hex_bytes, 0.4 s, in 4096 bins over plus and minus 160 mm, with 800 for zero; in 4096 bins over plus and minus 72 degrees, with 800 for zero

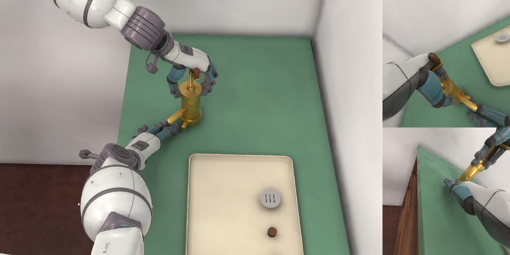R -113 1175 831, 10 98 17, 53 -19 82, 35, tips 73 128 92, 37 177 120, 6 189 126. L 7 1012 961, 0 100 2, -97 0 -23, 53, tips 21 -19 153, 30 -93 154, 6 -93 154. Base. Camera 1937, 0 77 63, 100 -1 0

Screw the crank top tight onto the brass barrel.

800800800800800800BBD8008008008008008008008008008138158028057FBB39ADF800800800800800800800800800800800800
